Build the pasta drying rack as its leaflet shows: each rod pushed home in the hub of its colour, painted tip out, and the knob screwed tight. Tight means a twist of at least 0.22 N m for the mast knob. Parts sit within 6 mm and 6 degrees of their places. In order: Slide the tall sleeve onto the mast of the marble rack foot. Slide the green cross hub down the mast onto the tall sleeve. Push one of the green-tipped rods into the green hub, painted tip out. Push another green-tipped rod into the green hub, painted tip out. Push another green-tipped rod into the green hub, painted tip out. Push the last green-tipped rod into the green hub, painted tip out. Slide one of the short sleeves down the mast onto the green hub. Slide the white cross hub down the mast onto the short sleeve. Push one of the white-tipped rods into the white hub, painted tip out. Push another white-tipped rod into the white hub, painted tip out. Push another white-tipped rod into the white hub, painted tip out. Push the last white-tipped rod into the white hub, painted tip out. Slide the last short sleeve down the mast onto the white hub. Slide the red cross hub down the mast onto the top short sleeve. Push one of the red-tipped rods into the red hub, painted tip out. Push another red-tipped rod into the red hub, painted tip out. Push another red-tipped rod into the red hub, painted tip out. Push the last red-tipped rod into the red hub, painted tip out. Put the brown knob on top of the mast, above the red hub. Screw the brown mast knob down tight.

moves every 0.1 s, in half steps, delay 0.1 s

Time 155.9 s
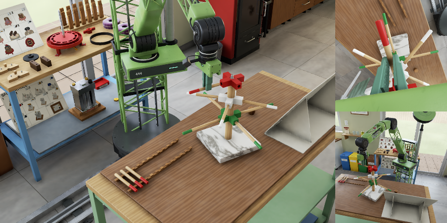C536 R530713574499600500456500590011e492617678

R502500501
R506500502
R510500501
R511500504
R509500505
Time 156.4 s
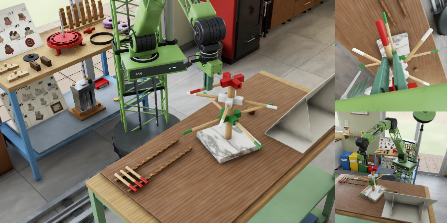C536 R531713574499600500456500590011e493617678

R509500505
R509500503
R509500503
R509500505
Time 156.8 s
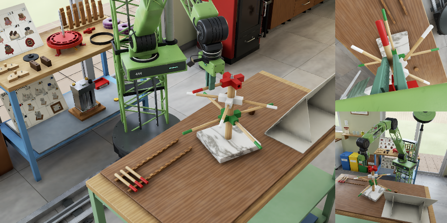C536 R533713575499600500456500590011e494617679

R509500505
R509500505
R509500505
R509500505
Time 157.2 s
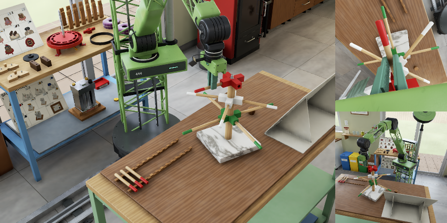C536 R535713576499600500456500590011e494617679

R509498505
R509498505
R509500505
R509500503
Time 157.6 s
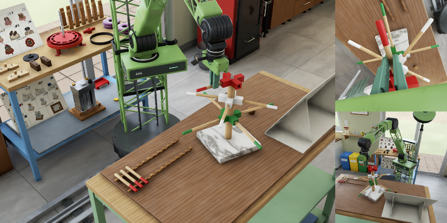C536 R537713578499600500456500590011e496617680

R509500503
R507500504
hold
hold
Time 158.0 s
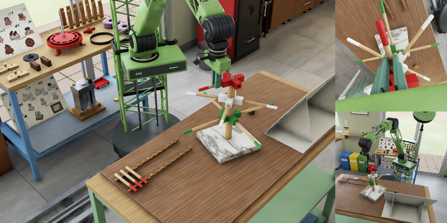C536 R539713578499600500456500590011e496617680

R502500501500500500514
R502500501500500500510
hold
hold
